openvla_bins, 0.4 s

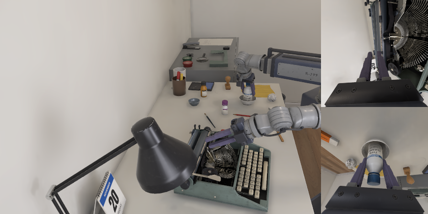R 472 -79 1535, 35 62 70, -77 -23 59, 43. L 173 121 986, -77 36 52, 53 82 23, 15. Camera 727, -8 -89 -45

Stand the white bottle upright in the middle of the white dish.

128 128 129 128 128 128 178 128 128 128 128 128 128 47
